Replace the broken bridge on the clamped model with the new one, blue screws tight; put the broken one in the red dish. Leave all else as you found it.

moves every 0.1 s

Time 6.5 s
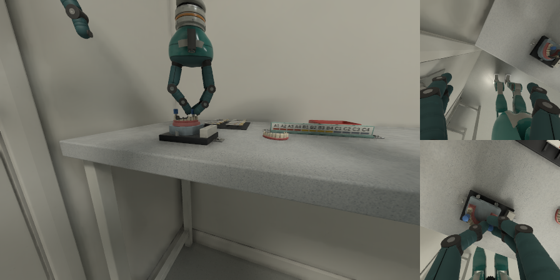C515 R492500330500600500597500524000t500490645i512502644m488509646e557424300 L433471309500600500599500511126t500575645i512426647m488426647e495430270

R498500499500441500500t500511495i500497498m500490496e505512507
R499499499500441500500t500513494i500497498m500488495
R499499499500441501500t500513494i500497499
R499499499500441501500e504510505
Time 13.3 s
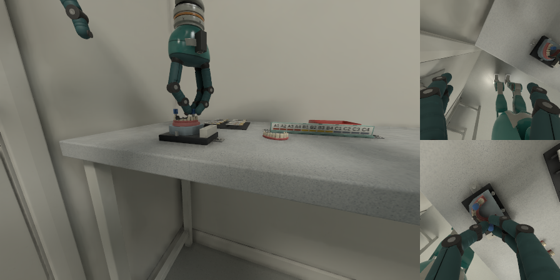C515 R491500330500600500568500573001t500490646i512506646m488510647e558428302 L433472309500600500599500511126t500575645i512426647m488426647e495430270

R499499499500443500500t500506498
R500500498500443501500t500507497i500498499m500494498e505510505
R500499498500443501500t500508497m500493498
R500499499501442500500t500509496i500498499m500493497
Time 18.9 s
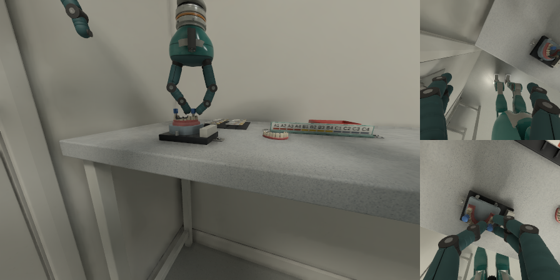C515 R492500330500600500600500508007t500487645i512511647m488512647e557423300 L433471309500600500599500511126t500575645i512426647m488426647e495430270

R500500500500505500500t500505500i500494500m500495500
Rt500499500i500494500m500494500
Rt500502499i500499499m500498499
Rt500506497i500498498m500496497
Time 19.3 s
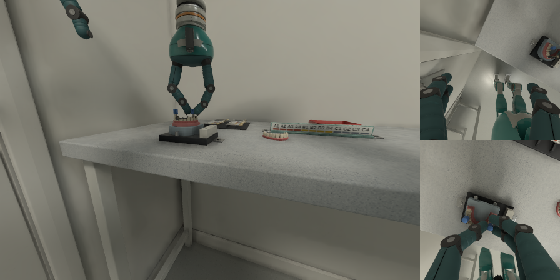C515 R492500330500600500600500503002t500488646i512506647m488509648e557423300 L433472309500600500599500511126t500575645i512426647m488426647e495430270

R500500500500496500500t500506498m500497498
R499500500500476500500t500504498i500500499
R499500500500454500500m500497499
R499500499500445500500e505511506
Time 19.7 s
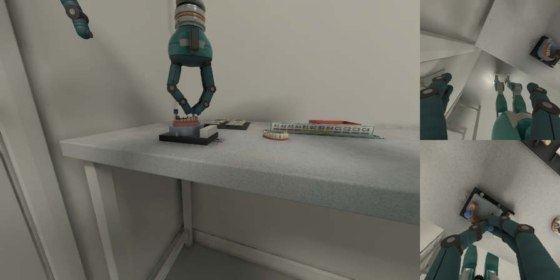C515 R492500330500600500593500538001t500489645i512505645m488510647e558426302 L433472309500600500599500511126t500575645i512426647m488426647e495430270

R498499499500443500500t500504498
R498499498500443501500t500505498i500499500m500496498e504510505
R499499498500442501500t500506498
R500499498501443501500i500498500m500495498
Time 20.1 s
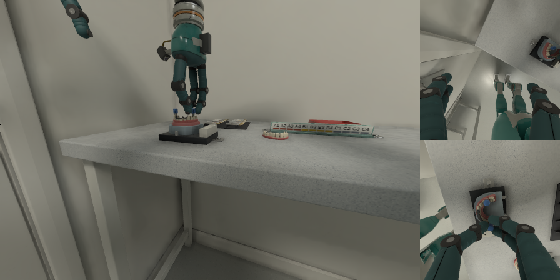C515 R491500329500600500532500595001t500489645i512505645m488510647e559430304 L433471309500600500599500511126t500575645i512426647m488426647e495430270

R500499498501442500500t500507497i500498499m500494497e504508504
R500499498500443500500i500497499m500493497
R500500499500442500500i500498499
R501499499500442500500t500508497e504510504
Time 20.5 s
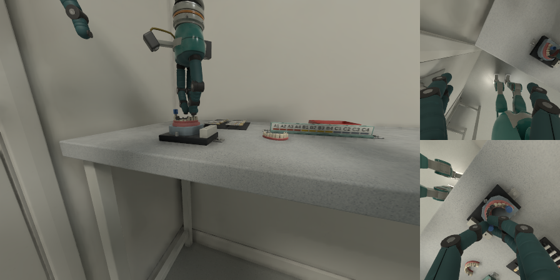C515 R492500328500600500448500585000t500490645i512503644m488509646e562436306 L433472309500600500599500511126t500575645i512426647m488426647e495430270

R501499499500442500500
R501499499500442500500m500494498e504509503
R502499499500442501500
R502499500500443501500e505507502
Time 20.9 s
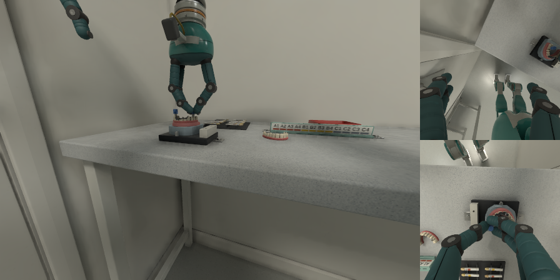C515 R493500328500600500401500515000t500490645i512502644m488510647e564440308 L433472309500600500599500511126t500575645i512426647m488426647e495430270

R501499500501443500500
R501499500501443500500
R501499501500442500500e502507502
R501499501500442500500
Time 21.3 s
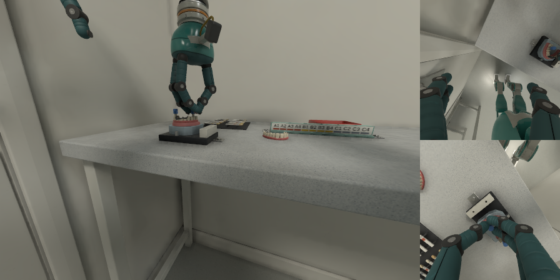C515 R493500328500600500424500435000t500491645i512502644m488510647e565443309 L433471309500600500599500511126t500575645i512426647m488426647e495430270

R500499501500443500500
R500499501500443500500e499507502
R500499501501443500500
R500499501501443500500
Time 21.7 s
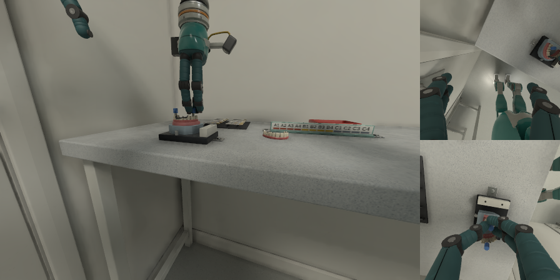C515 R494500329500600500500500400000t500491645i512502644m488510647e565446310 L433471309500600500599500511126t500575645i512426647m488426647e495430270

R500499501500442500500e499507502
R499500501500442500500
R499500501501446500500t500505498m500494498e499505502
R500499501500464500500t500502499m500498499
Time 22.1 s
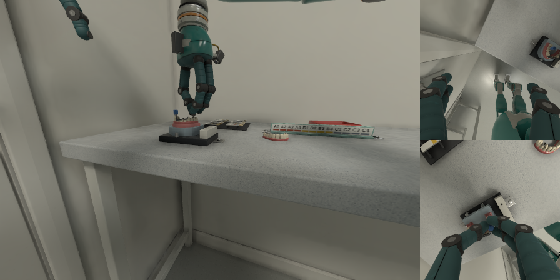C515 R493501330500600500575500434000t500490645i512502644m488510647e564450310 L433472309500600500599500511126t500575645i512426647m488426647e495430270

R501499500500484500500t500499500i500501500m500501500
R501500500t500498500i500503500m500502500
Rt500497500i500504500m500504500
R500500500500500500500t500497500i500505501m500504500
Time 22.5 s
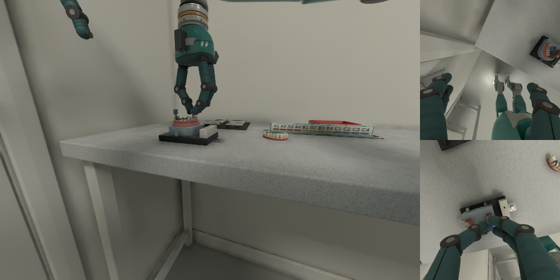C515 R493500330500600500584500445003t500487646i512504644m488512647e564451311 L433472309500600500599500511126t500575645i512426647m488426647e495430270

hold
Ri500505501
R500500500500507500500i500506502
R501500499500529500500t500499500e502495499
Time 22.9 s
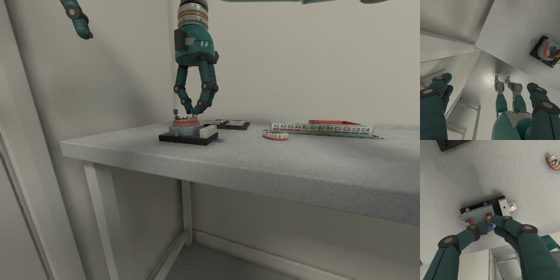C515 R493500330500600500581500442010t500485646i512510645m488515647e564451311 L433472309500600500599500511126t500575645i512426647m488426647e495430270

R502500498500548500500i500504501
R501500498499556500500e501492498 Le499500500
R501501498499557500500
R500499498499558500500
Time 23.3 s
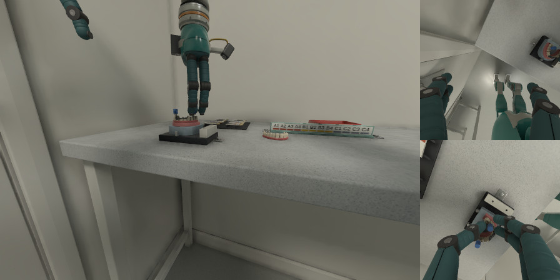C515 R494500329500600500517500402012t500484646i512513646m488515647e565447310 L433472309500600500599500511126t500575645i512426647m488426647e495430270

R499499497500558500500e500489497
R499500497499558499500i500501501
R499500498499558500500
R499500498499558500500i500501500e498492498
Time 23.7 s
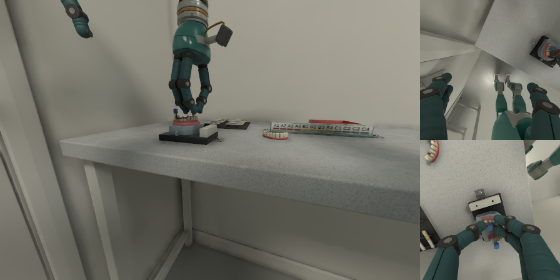C515 R493500328500600500436500423013t500484646i512515647m488515647e565444309 L433471309500600500599500511126t500575645i512426647m488426647e495430270

R499500499500558500500
R497499499500558500500e497490497
R497501499499558500500
R497500500500557500500e496491497
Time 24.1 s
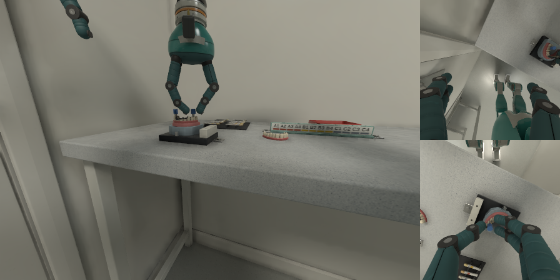C515 R492500328500600500400500500013t500484646i512515646m488515647e564440308 L433472309500600500599500511126t500575645i512426647m488426647e495430270

R498501501499557500500
R498500501499557500500e496489496
R499500501500557500500
R498499502500558500500
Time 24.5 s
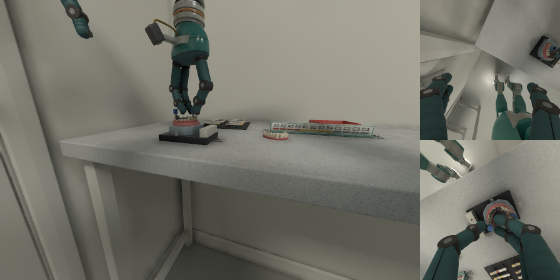C515 R492500328500600500435499576013t500484646i512515646m488515647e562436306 L433471309500600500599500511126t500575645i512426647m488426647e495430270

R499500502499558500500e495490496
R499500502500557500500
R500500502500557499500e495487494
R501500502500558500500
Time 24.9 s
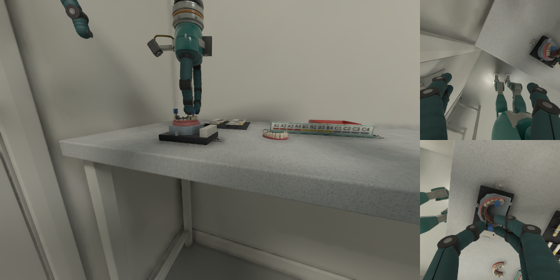C515 R491500329500600500515500599013t500484646i512515646m488515647e560431304 L433471309500600500599500511126t500575645i512426647m488426647e495430270

R501500502500558500500
R501501502499557500500e495490495
R502500502500557500500
R502500501500557500500e496487493
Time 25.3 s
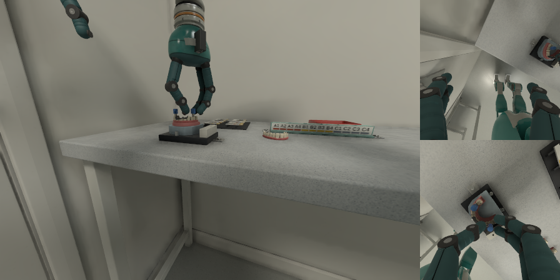C515 R492500330500600500585500552013t500484646i512515646m488515647e558427302 L433471309500600500599500511126t500575645i512426647m488426647e495430270

R502500500500551500500t500506500i500495500m500494500
R501500500500532500500
R501500500500512500500t500506500m500494500
Rt500501499i500495500m500494499
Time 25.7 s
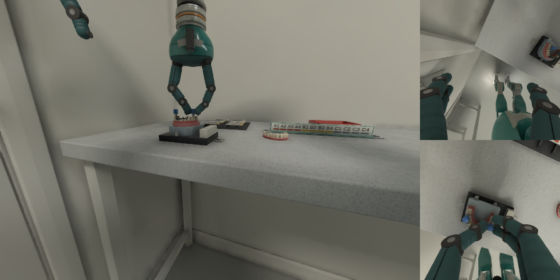C515 R492500330499600500600501505005t500489646i512511647m488511647e557424300 L433472309500600500599500511126t500575645i512426647m488426647e495430270

R501500500500501499500t500500499i500495500m500499499
Ri500495500
Rt500504499i500500499m500497499
R499500500500492500500t500507498i500499499m500494499
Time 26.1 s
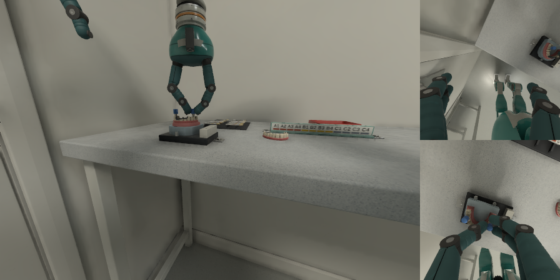C515 R493500330500600500600500503003t500487646i512506646m488510647e557424300 L433472309500600500599500511126t500575645i512426647m488426647e495430270

R498500500500471501500t500509497i500498498m500493498
R498500500500452501500t500507497e504509505
R499500499500444500500t500507497m500492497
R499500499500443500500t500507497i500498500
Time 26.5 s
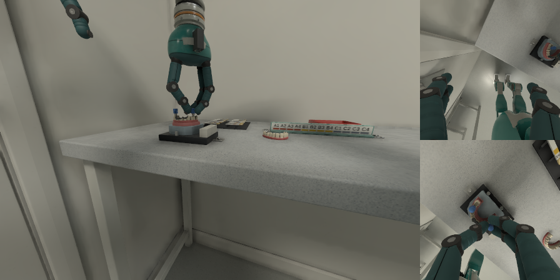C515 R492500330500600500580500560000t500490646i512505645m488509647e558427302 L433471309500600500599500511126t500575645i512426647m488426647e495430270

R499500499500442500500t500508496i500498499m500491496e504511506
R499499499500443500500i500498499
R499499498500443500500t500509496
R500500498500442501500e505509504
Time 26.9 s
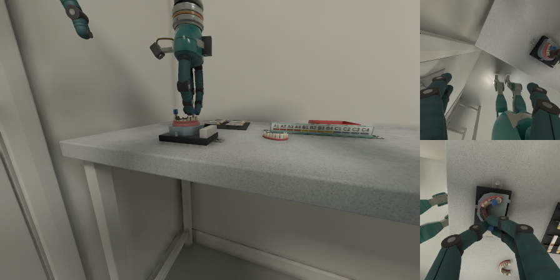C515 R491500329501600500516500599000t500490645i512503644m488509647e560433305 L433472309500600500599500511126t500575645i512426647m488426647e495430270

R500499498500443501500
R500499498500443500500
R501499499500442500500e503510504
R501499499500443501500
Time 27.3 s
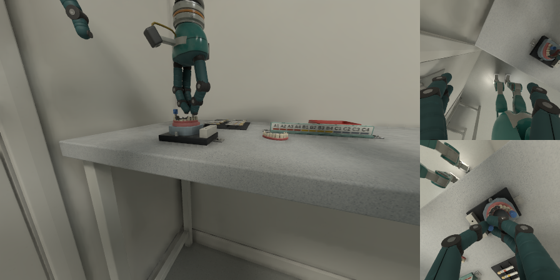C515 R492500328500600500427500569000t500490645i512503644m488509647e562437306 L433472309500600500599500511126t500575645i512426647m488426647e495430270

R501499499500443501500
R501499499500442500500e502506502
R501499500501442500500
R502499500501442500500
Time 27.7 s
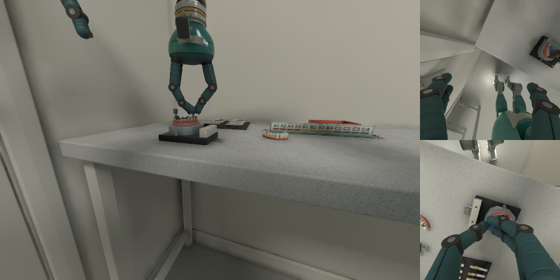C515 R493500328500600500401500489000t500490645i512503644m488509647e564440308 L433471309500600500599500511126t500575645i512426647m488426647e495430270

R502499500500443500500e503510503
R501499501500442500500
R501499501500442500500e501507502
R501499501500443500500
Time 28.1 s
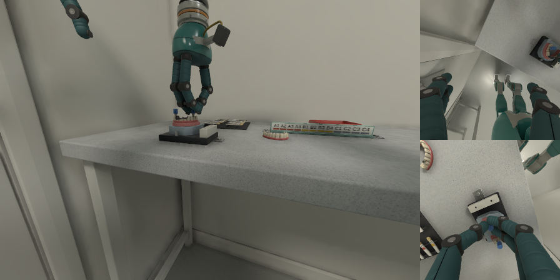C515 R493500329500600500444500417000t500490645i512503644m488509647e565445309 L433472309500600500599500511126t500575645i512426647m488426647e495430270

R501499501500443500500e500507502
R501499502501442500500
R500499502501442500500e500505501
R500499502500442500500
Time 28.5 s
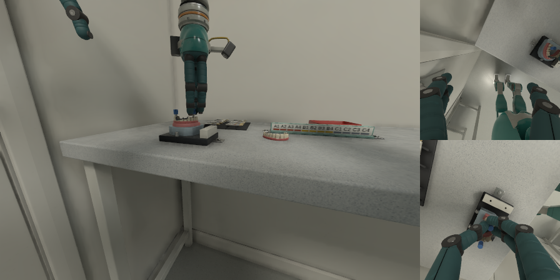C515 R493500330500600500527500404000t500490645i512503644m488509647e565448310 L433472309500600500599500511126t500575645i512426647m488426647e495430270

R500499502500442500500
R500499501501449500500t500505498m500494498e499504501
R500499501501469500500t500501500m500499500
R501499501500487500500t500499500i500501500m500501500
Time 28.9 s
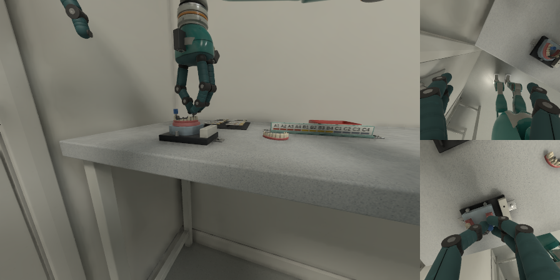C515 R493500330500600500583500444000t500489646i512503644m488509647e564450310 L433471309500600500599500511126t500575645i512426647m488426647e495430270

Rt500498499i500503500m500502499
R501500500t500497499i500504500m500503499
Rt500496499i500505500m500504499
Rt500497500m500504500
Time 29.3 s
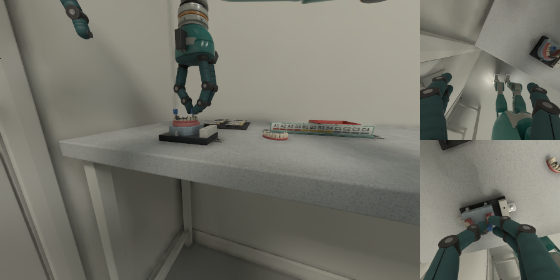C515 R493500330500600500585500447006t500486645i512506644m488512647e564450311 L433472309500600500599500511126t500575645i512426647m488426647e495430270

R500500500500507500500t500499500i500505501
R500500499500529500500i500505502
R500500498500548499500i500505502e499493498 Le500500500
R500500498499556499500i500504502
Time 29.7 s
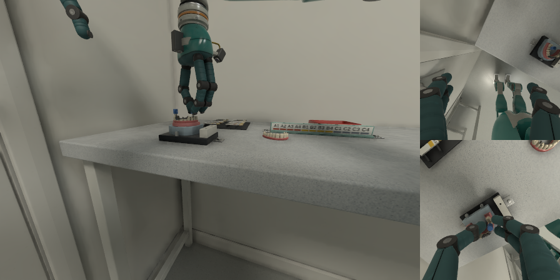C515 R493500330500600500558500418011t500485645i512511645m488515647e564449310 L433472309500600500599500511126t500575645i512426647m488426647e495430270

R499500498499558499500i500503501e500493498
R499501498499558499500
R499499499499557499500e498492498
R499500499498558500500
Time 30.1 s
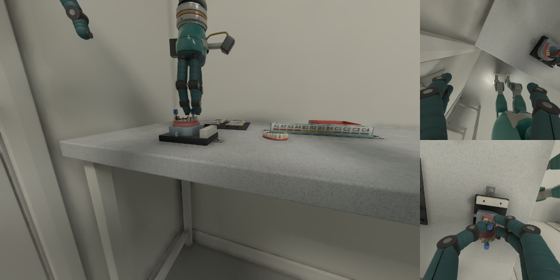C515 R493500329501600498475499403012t500485645i512514646m488515647e564446310 L433472309500600500599500511126t500575645i512426647m488426647e495430270

R499500500499558500500e501493498
R499500500499558500500
R499500501499558500500e502491497
R500501501498558500500
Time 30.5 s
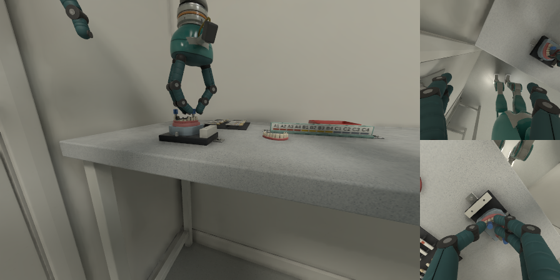C515 R493500329498600497410498457012t500485645i512514646m488515647e564443309 L433472309500600500599500511126t500575645i512426647m488426647e495430270

R500499501499557501500e504489496
R501499500500558501500
R501499500500558501500
R501501500499557501500e502489496
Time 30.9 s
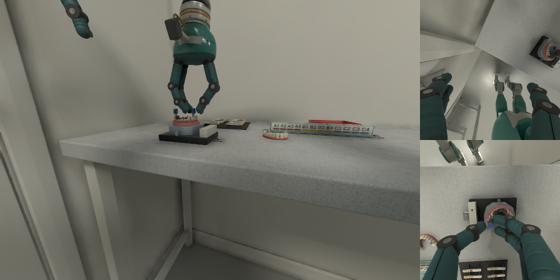C515 R493500329495600500409496541012t500485645i512514646m488515647e566439307 L433471309500600500599500511126t500575645i512426647m488426647e495430270

R501500500499557501500
R501500499500557501500
R501500499500558500500e498486494
R501500498500558500500
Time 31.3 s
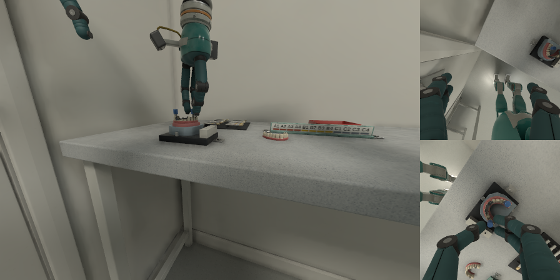C515 R493500329496600504473495596012t500485645i512514646m488515647e565434305 L433472309500600500599500511126t500575645i512426647m488426647e495430270

R500500497501557500500e494485493
R500500497501557500500
R499500498501558500500e489485493
R499500498501558500500
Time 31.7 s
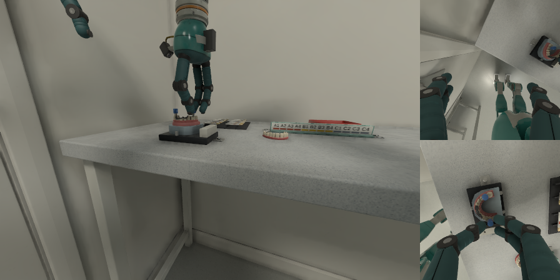C515 R493500328500600507555494583012t500485645i512514646m488515647e562427302 L433471309500600500599500511126t500575645i512426647m488426647e495430270

R498500498501558500500e485487493
R497501498500558500500
R497500499500551500500t500504500i500496500m500495500e485491494
R498500500500532500500
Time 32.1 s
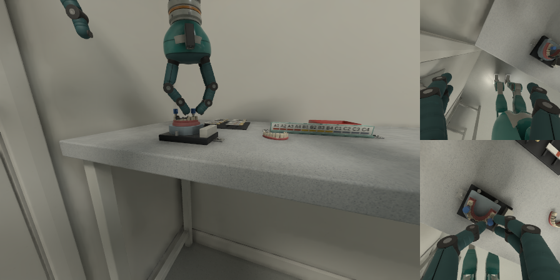C515 R492500327506600505599494515011t500485645i512514646m488514647e555422299 L433471309500600500599500511126t500575645i512426647m488426647e495430270

R500500500500513500500t500504500i500496500m500495500
Rt500504500i500501500m500494500
R500500500t500504500i500501500m500495500
Rt500499500m500494500
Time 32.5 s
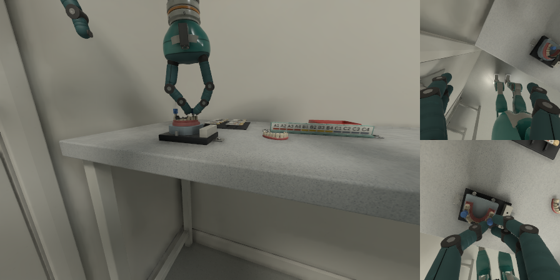C515 R492500328506600504600494503003t500489646i512512647m488508647e555422299 L433471309500600500599500511126t500575645i512426647m488426647e495430270

Rt500502499i500496499m500499499
R501500500500493500500
R502500500500472500500t500504499i500495499m500500499
R503500500500453500500e513506504
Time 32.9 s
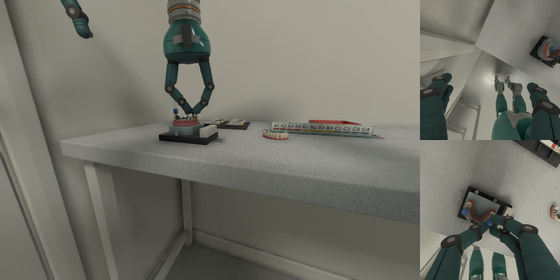C515 R493500328505600505597494522002t500490645i512511647m488506646e556423300 L433471309500600500599500511126t500575645i512426647m488426647e495430270

R503500501500445500500
R503499502500444500500
R503500503500444501500t500504498m500499499e516512506
R502500503500444501500i500495498m500498499
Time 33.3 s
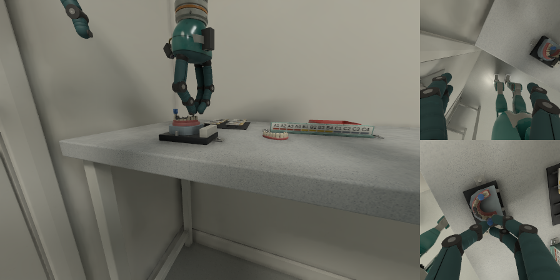C515 R494500328499600507549494587001t500490645i512511647m488505646e563427302 L433471309500600500599500511126t500575645i512426647m488426647e495430270

R501499503501444500500t500505498
R501499504501444500500t500505498i500495498e510514506
R500500504500444500500e507512505
R499500504500444500500e505513505
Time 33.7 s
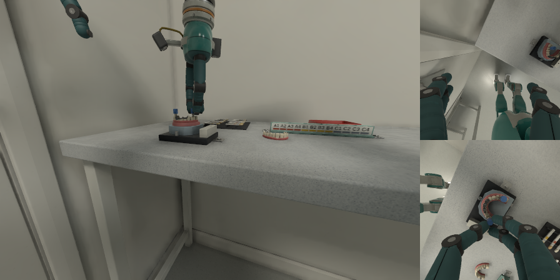C515 R494500329494600505468493595000t500490645i512511647m488504645e567433305 L433471309500600500599500511126t500575645i512426647m488426647e495430270

R498499503500443500500e502513505
R498499503500444500500
R497500502500443500500
R497500502500444500500e495513505
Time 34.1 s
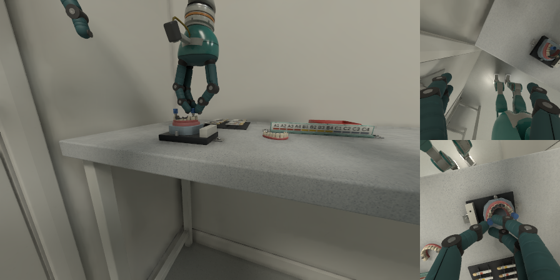C515 R493500330493600499408494538000t500490645i512511647m488504645e567440307 L433471309500600500599500511126t500575645i512426647m488426647e495430270

R497500501500444500500
R496500500500444500500e490510504
R496500499500444501500e491508503
R497500499501444501500e490507503
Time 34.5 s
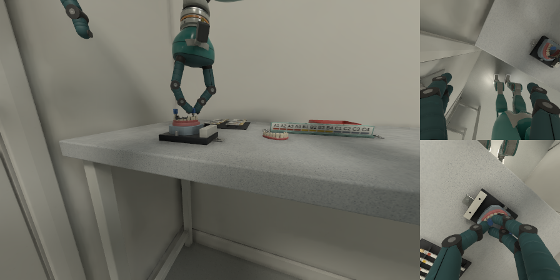C515 R492500331496600493410493456000t500491645i512511647m488504645e564444309 L433471309500600500599500511126t500575645i512426647m488426647e495430270

R497500498501443500500
R498500498500450500500
R499498499500469500500
R500498499500487500500
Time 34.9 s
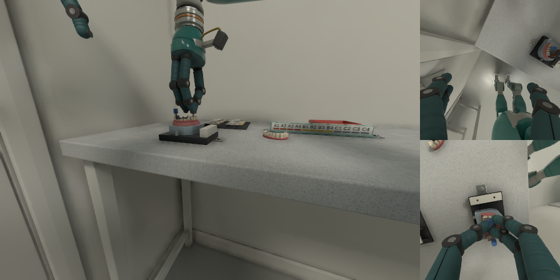C515 R491500330501600492458493409000t500491645i512511647m488504645e560447310 L433471309500600500599500511126t500575645i512426647m488426647e495430270

hold
hold
R500494500e500493498
R500487500
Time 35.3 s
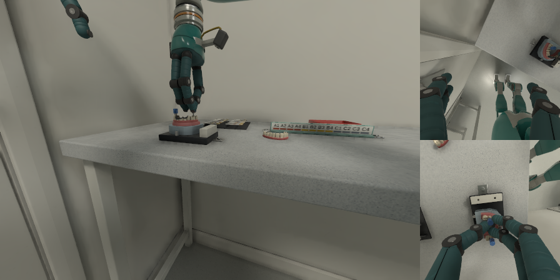C515 R491498330501600492461493408000t500491645i512511647m488504645e560446310 L433471309500600500599500511126t500575645i512426647m488426647e495430270

R500483500
R502486497500499500500
R509492491500496500500
R516500484501492500500
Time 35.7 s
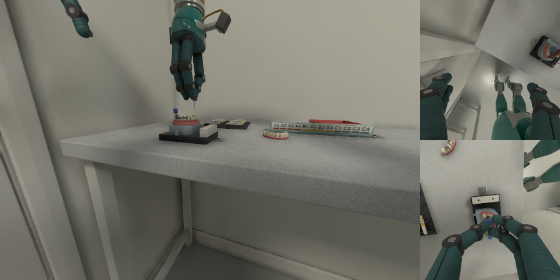C515 R493493328501600492464493407000t500491645i512511647m488504645e562443309 L433471309500600500599500511126t500575645i512426647m488426647e495430270

R516510483500491500500
R512517487500491500500
R506519493
R502515498
